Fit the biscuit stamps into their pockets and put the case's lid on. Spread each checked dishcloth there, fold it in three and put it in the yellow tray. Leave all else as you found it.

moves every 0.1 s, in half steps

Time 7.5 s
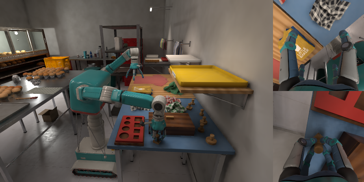C522 R527631402500600500554500584016t500486624i514500624m500515624r485500624e460576428 L494583544500600500492500400126t500573623i573500623m500427623r427500623e475545613

Rt500500499i498500499m500499499r506500499
Rt500505497i493500496m500492496r506500497
Rt500511494i484500491m500483491r515500492
Rt500516492i477500486m500477486r521500487
Rt500512493i481500489m500481489r517500490
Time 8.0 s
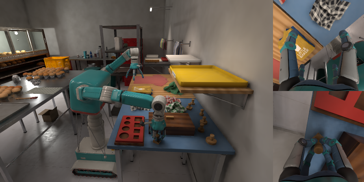C522 R527631402500600500554500584012t500487623i513500623m500513623r487500623e460576428 L494583544500600500492500400126t500573623i573500623m500427623r427500623e475545613

Rt500512494i482500490
hold
R497494500
R497480500
R497464500
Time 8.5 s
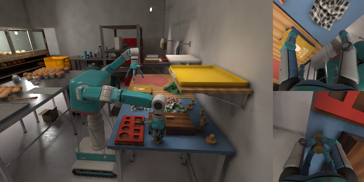C522 R527628402500600500554500584013t500487623i513500623m500513623r487500623e460576428 L494583544500600500492500400126t500573623i573500623m500427623r427500623e475545613

R491450506498496499500
R480446510500490500500
R462460517501482498500e452448471
R451480525500472500500e435452460
R444492531500468500500
